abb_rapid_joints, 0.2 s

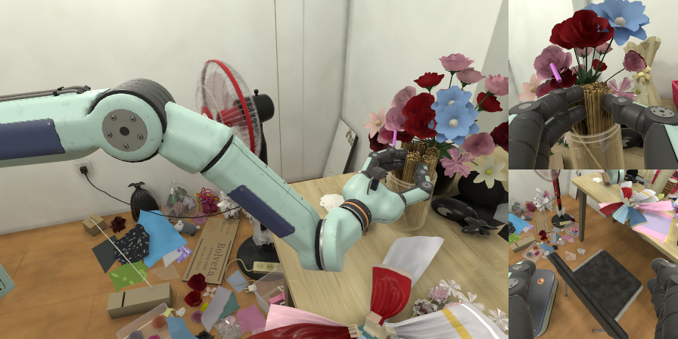R joints 3 24 1 115 25 56 -50, 528 -74 1031, 3 75 -66, 100 2 7, 152, tips 0 -92 177, 15 90 178, -15 90 178. L joints 31 69 -9 59 67 -81 74, 697 842 935, 25 97 8, 97 -24 -8, 21, tips 0 22 176, 15 -21 178, -15 -20 178. Torso joints 510. Camera 786 193 1346, -50 66 -56, 83 56 -8
T_ROB_R: MoveAbsJ [3.5,24.0,0.9,114.9,24.7,56.3,-49.9], vmax, fine, tool0;
T_ROB_R: g_MoveTo 152.3;
T_ROB_R: Set_thumb [0.0,-91.8,176.7];
T_ROB_R: Set_index [15.2,90.1,178.2];
T_ROB_R: Set_middle [-15.2,90.1,178.2];
T_ROB_L: MoveAbsJ [30.8,68.9,-9.0,58.5,66.8,-81.0,74.4], vmax, fine, tool0;
T_ROB_L: g_MoveTo 20.5;
T_ROB_L: Set_thumb [0.0,22.4,175.9];
T_ROB_L: Set_index [15.2,-20.7,177.8];
T_ROB_L: Set_middle [-15.2,-20.5,177.9];
Set_torso [510.4];

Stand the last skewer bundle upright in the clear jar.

T_ROB_R: MoveAbsJ [3.4,24.0,0.9,114.9,24.7,56.3,-49.8], vmax, fine, tool0;
T_ROB_L: MoveAbsJ [30.9,67.0,-8.8,61.0,65.8,-78.9,74.7], vmax, fine, tool0;
T_ROB_L: g_MoveTo 6.0;
T_ROB_L: Set_thumb [0.0,4.3,168.6];
T_ROB_L: Set_index [15.2,-6.2,172.7];
T_ROB_L: Set_middle [-15.2,-4.7,172.1];
